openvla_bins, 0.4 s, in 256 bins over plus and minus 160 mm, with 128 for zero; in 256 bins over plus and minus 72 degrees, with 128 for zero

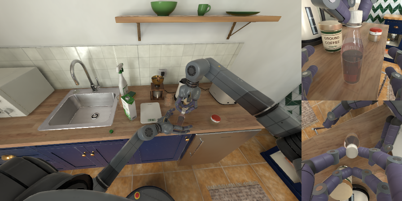R 214 49 644, 0 74 67, -96 -19 22, 17, tips 23 -17 175, 22 19 175, -22 7 173, -22 -6 173. L 200 133 688, 85 -17 50, 50 59 -64, 145, tips 22 81 177, 22 -83 177, -22 -83 176, -22 83 177. Camera 609, 0 -74 -67

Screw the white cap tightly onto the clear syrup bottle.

128 128 128 128 128 128 45 128 114 132 128 147 135 128 145 135 128 111 135 103 128 111 126 128 128 197 128 123 128 128 139 128 128 140 128 128 117 128
